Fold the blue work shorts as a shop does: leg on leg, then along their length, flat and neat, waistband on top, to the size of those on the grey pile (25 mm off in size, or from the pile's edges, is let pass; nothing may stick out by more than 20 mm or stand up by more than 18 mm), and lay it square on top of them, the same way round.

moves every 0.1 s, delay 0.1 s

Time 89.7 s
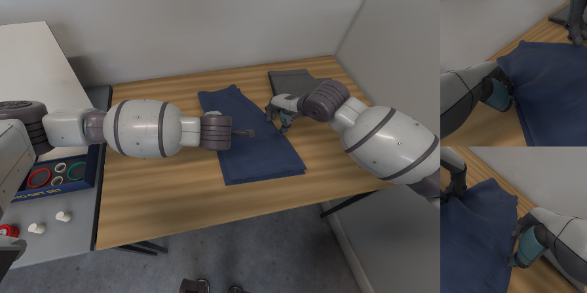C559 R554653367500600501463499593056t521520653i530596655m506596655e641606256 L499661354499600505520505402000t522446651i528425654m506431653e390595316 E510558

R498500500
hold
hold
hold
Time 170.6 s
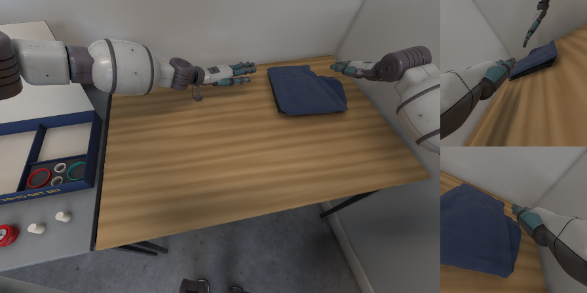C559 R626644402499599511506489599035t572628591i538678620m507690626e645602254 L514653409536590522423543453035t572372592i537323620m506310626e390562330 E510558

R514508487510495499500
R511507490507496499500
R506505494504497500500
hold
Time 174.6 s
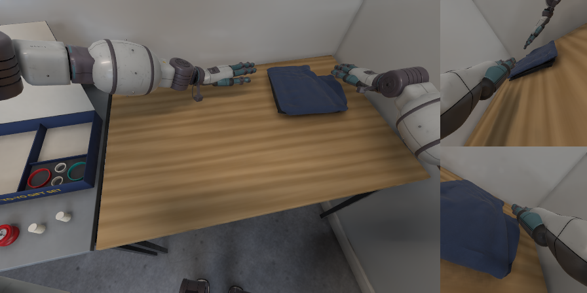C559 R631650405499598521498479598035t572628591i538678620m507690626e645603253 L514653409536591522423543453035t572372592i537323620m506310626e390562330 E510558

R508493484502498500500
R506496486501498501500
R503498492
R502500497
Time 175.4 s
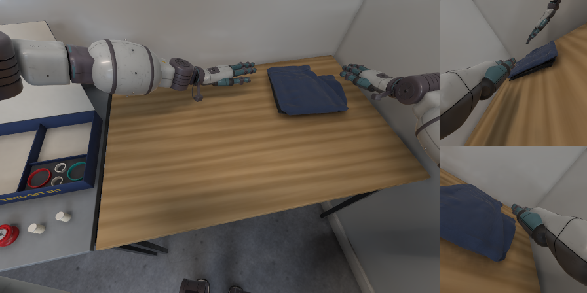C559 R634648399498597524494476597035t572628591i538678620m507690626e649601246 L514653409536591522423543453035t572372592i537323620m506310626e390562330 E510558

R500492496 L497493497
R499487492 L495489495
R498486489 L494487492
R498484484 L493485490
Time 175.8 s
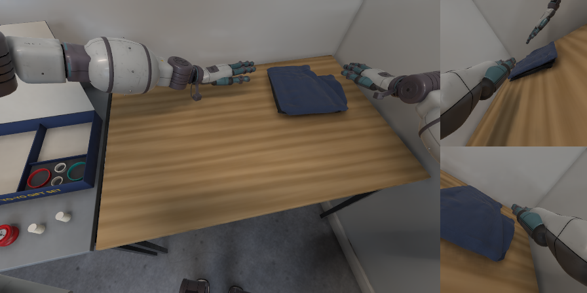C559 R634644396498597524494476597035t572628591i538678620m507690626e651599243 L513650407536590523423543453035t572372592i537323620m506310626e387559329 E510558

R496483480 L491485486
R494482475 L490484483
R493482471 L489484481
R493482467 L489484479
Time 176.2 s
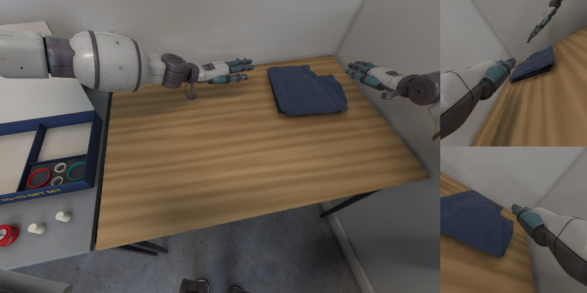C559 R632637388498597524495476597035t572628591i538678620m507690626e656595234 L509644401536590523423543453035t572372592i537323620m506310626e381553326 E510558

R491484464 L488486478
R491486464 L489487478
R491488466 L489489479
R492491471 L492491481
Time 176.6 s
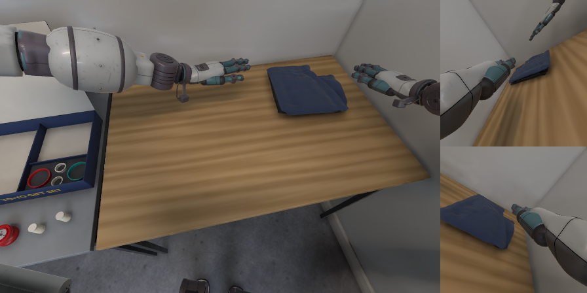C559 R629631373498597524495476597035t572628591i538678620m507690626e662588222 L505638392536590523423543453035t572372592i537323620m506310626e374548321 E510558

R493493477e510481481 L493494485
R496497487 L496497492
R499498495
hold
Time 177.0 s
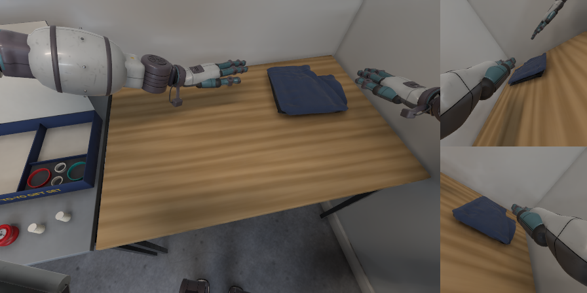C559 R627629365498597524495475597035t572628591i538678620m507690626e664583217 L502635387536590523423543453035t572372592i537323620m506310626e371546319 E510558

hold
hold
hold
hold
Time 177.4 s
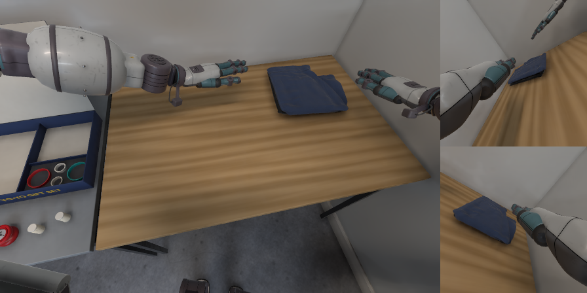C559 R626629365498597524495476597035t572628591i538678620m507690626e664583216 L502635387536591523423542453035t572372592i537323620m506310626e371545318 E510558

hold
hold
hold
hold
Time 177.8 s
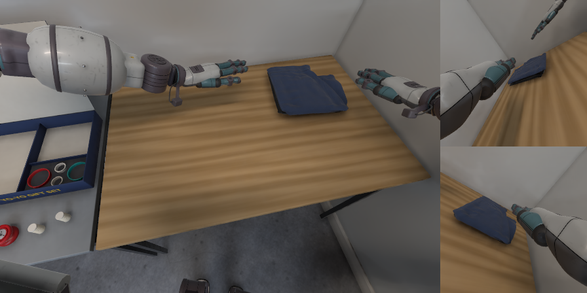C559 R626629365498597524495476597035t572628591i538678620m507690626e664583216 L502635387536591522423542453035t572372592i537323620m506310626e371545319 E510558

hold
hold
hold
hold
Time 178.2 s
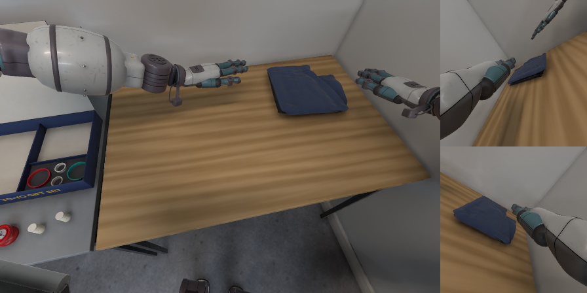C559 R626629365498597524495476597035t572628591i538678620m507690626e664583216 L502635387536591523423542453035t572372592i537323620m506310626e371545319 E510558

done
